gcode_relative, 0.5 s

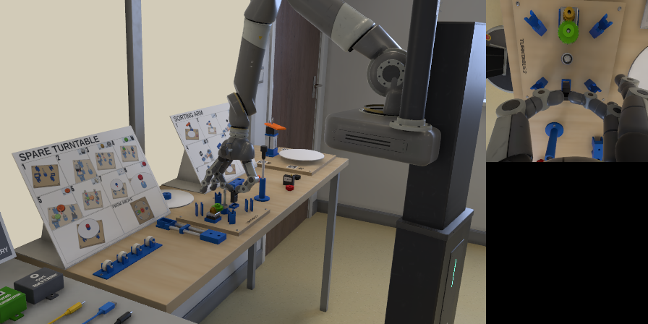R 495 105 866, -3 13 -99, 98 20 0, 6, tips 0 -17 158, 30 94 176, 0 12 160, -30 95 176. Base. Camera -430 1189 1356, 61 -75 -27, -77 -64 3

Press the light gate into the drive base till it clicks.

G91 G1 X-0.4 Y-0.1 Z-12.6 A0.0 B0.0 C0.0 S0.0
